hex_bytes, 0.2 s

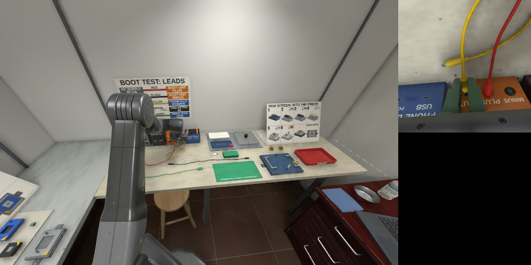R -135 621 713, -4 92 38, -100 0 -10, 9. Base. Camera 666, 0 60 80, 100 0 0

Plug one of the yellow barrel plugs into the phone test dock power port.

7AC7FE81E800800800FFF800800800
